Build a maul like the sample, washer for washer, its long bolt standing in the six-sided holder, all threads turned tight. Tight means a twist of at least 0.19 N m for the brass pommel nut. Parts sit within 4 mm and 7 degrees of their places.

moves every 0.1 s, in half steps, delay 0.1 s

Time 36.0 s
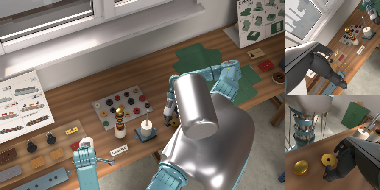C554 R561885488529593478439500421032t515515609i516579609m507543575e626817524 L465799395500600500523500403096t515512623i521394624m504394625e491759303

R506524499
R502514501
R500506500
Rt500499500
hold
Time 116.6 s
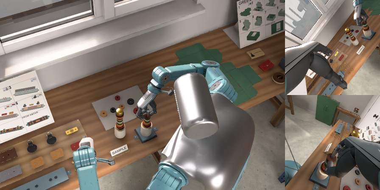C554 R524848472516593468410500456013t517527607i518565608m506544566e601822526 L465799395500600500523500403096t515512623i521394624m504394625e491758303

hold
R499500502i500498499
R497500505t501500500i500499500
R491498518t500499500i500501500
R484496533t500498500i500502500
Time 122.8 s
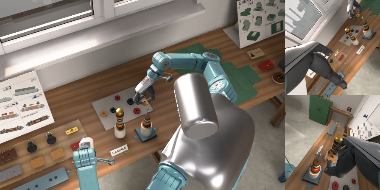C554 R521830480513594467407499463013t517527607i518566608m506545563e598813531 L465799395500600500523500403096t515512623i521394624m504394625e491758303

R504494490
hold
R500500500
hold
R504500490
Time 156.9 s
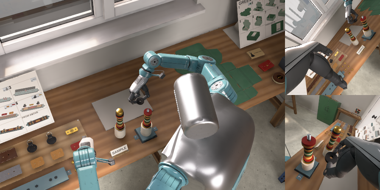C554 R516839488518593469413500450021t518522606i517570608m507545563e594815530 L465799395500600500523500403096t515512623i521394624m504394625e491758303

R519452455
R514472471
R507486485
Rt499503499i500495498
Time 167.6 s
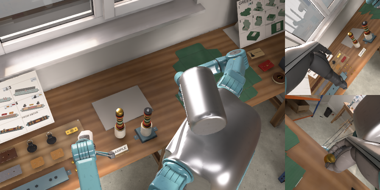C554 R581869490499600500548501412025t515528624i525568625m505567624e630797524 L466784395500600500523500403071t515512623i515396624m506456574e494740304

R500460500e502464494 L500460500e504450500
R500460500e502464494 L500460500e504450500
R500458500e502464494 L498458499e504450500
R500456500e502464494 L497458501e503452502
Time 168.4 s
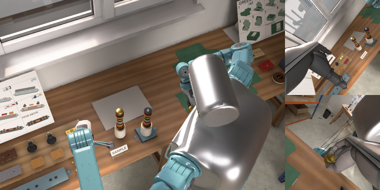C554 R580851490499600500548501412025t515528624i525568625m505567624e631782522 L466766395500600500523500403071t515512623i515396624m506456574e495720304

R501486498498500499500 L500490500
hold
hold
hold
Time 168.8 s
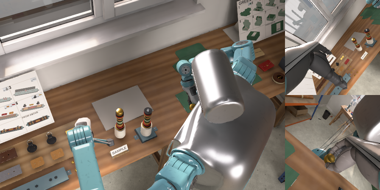C554 R581849490500600499548499412025t515528624i523568625m507567625e631780521 L466764395500600500523500403071t515512623i515396624m506456574e495718304

hold
R492492497502494501500 L495508497503498495500t500498501i500503501
R483486494502486501500 L487520494508494491500t500493501i500508501
R471478486500478500500 L481538488514488485500t500488501i500513501
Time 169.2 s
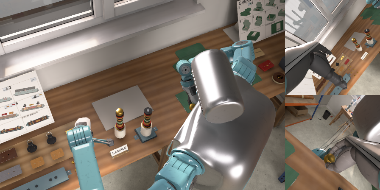C554 R580848490499600500551500414025t515528624i523568625m507567625e629782521 L465765395502600501524501403069t515512623i516398625m506456574e495720303

R464472482501470498500 L477550483519486481500t500487501
R460468481501466498500 L477558483521484478500t500489501
R458468480500464500500e430524498 L478564486522482476500i500506499
R456468479500464500500e425512502 L483570489522482476500t500497498i500510499
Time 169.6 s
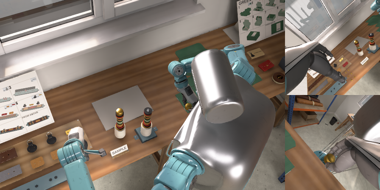C554 R572842486500600500568500427025t515528624i523568625m507567625e617788521 L461776392515598516535510407048t515497626i516410626m506456574e494737298

R456466479500464500500e421502504 L488576492522484476500t500493499i500511500
R458466480500464500500e420498503 L494580494521484475500t500491500i500510500
R458468480500462500500e421492502 L500582500522484473500t500489500i500505500e514558492
R458468480500462500500e420488499 L510584506520484472500t500498500i500503500e514556497
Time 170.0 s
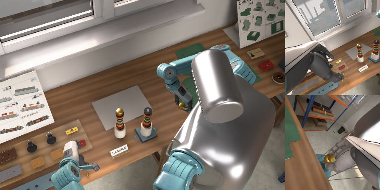C554 R563835482500600500585500448025t515528624i523568625m507567625e600788521 L460792392530589534548517414035t515489625i516423626m506456574e497753295

R458466480500464500500e421482497 L519588512519486474500t501486498i501516497m500500498e519578500
R458468480500464500500e421476495 L528590520520486472500t500499500i500501500m499500500
R456470479500464500500e421466495 L533590526520486472500t500497500m500500501
R456474479500464500500e420460492 L542586534518488471500i499492501m500500501
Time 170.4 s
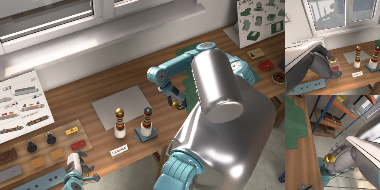C554 R554829478500600501596500473025t515528624i523568625m507567625e583783520 L465810395542576550560518422022t516481624i516430625m506456573e502771296

R456478479500464500500e422460488 L552582540518490471500
R456482479500464500500e428462483 L558576546517490473500
R456486479500464500500e433462479 L562572551517492473500
R456490479500464500500e436466474 L566562556516492475500
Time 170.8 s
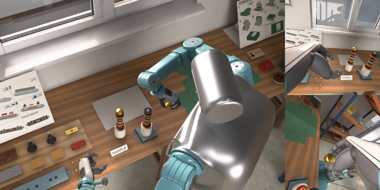C554 R545824473500600501600500499025t515528624i523568625m507567625e568774517 L476827405552558563569514429026t515482624i515425625m506456574e510790302

R455494478500464500500e439468469 L570554561516494475500
R455498478500464500500e443468466 L573544563515494476500
R456502479499464502500e446466466 L574536566515496476500
R458504480499466502500e450466466 L576528567514496478500
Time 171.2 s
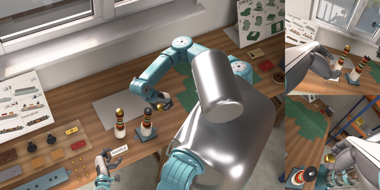C554 R535824469500600501597500526025t515528624i523568625m507567625e555768510 L492837419558540571574509434026t515482624i515425625m506456574e519804311

R461502483500468500500e456468465 L576522570514498478500
R473502487500476500500e468472472 L577512573514498478500
R482502491500484500500e480480483 L577502573515500481500
Re491490492 L577494573513500483500
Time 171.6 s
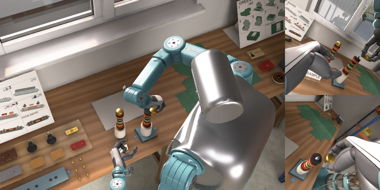C554 R528825466500600501589499545025t515528624i523568625m507567625e548762504 L508840434562522575576504436026t515482624i515425625m506456574e529814322

L573492575513500483500
L561496579512500484500
L545506583511500486500
L512520581
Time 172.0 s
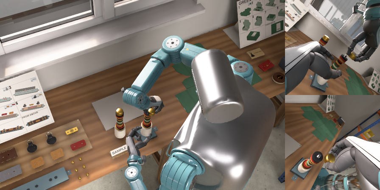C554 R528825465500600501588500547025t515528624i523568625m507567625e548762503 L522838450564507576577501436026t515482624i515425625m506456574e538820336

L487530577502500497500e488514582
L480528565
L491522556
Rt501517495i499489497 L506512542
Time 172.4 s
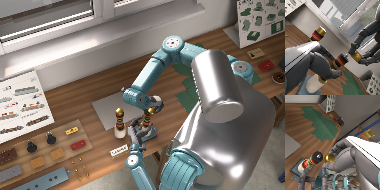C554 R527825465500600500589500547025t515528624i523568625m507567625e548762503 L521843466564503576576500435026t515482624i515425625m506456574e536823353

L517506530
L512502515
hold
L500500500
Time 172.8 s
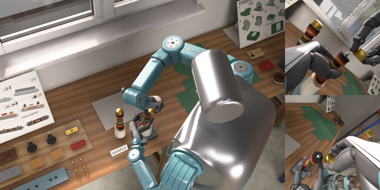C554 R528825465500600500589500547025t514528624i524568625m507567625e548762503 L523845471564503577577500436026t515482624i515425625m506456574e537823356

hold
Lt500496500i500502500
Lt500490500i500508500
Lt500487500i500512500
Li500511500
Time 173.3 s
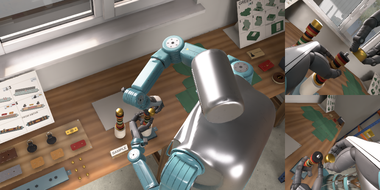C554 R528825465500600500589500546025t514528624i524568625m507567625e548762503 L523845471564504577577500436019t516476625i515429625m506456574e537823356

Lt500495499i500504499
Lt500490497i501509497m500500497
Lt501483494i502516494
Lm500500497
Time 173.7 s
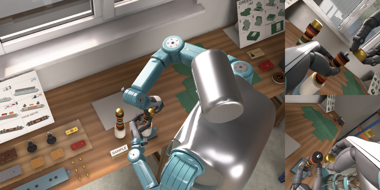C554 R528825465500600500589500546025t514528624i524568625m507567625e548762503 L523845471564504577577500436012t515472624i515433625m506456573e537823356

Lt501482495i503517495m500500497
Lt501483495m500500497
Rt503517495 Lm500500497
Li502517495m500500497
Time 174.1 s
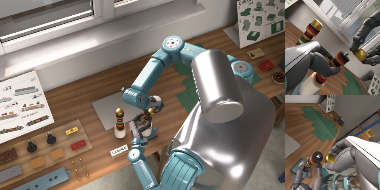C554 R528825465500600500589500546025t514528624i524568625m507567625e548762503 L523845471564504577577500436011t515471624i516433625m506456569e537823356

hold
R498500503 Lm500500497
R491502514e500484504
R484504525e498470506 Lm500500497
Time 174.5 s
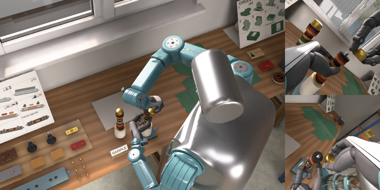C554 R527825466500600500589500547025t515528624i524568625m507567625e548761504 L523845471564504577577500436011t515471624i515433625m506456566e537823356

R481506530e496468502
R483506527e496474500
R490508515e499484502 Lm500499499
R497510505
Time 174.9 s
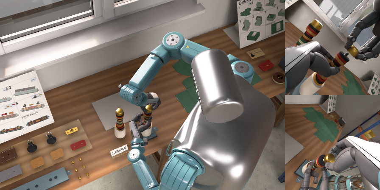C554 R524826471500600500589500546025t515528624i524568625m507567625e548756504 L523845471564504577577500436011t515471624i515434625m506456564e537823356

R499512502
R500512500
hold
hold
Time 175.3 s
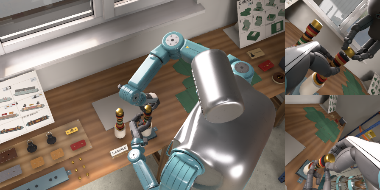C554 R524829472500600500589500546025t515528624i524568625m507567624e547756504 L523845471564504577577500436011t515471624i515434625m506455563e537823356

hold
R498502499499530502500t504526491i498484495m499488495 L500500500
R497502501499564502500t505529489i498483494m499487494
R499502502500592500500t505530488i497482494m499485494e524514525
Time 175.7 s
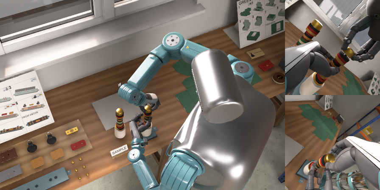C554 R523829472500600500597500526024t514528624i524567625m506566624e549758505 L523845471564504577577500436011t515471624i515433625m506455563e537823356

R499502502500606500500
R499502502499612502500m500486495
R498502503499614502500e558512551
R498502503499614502500
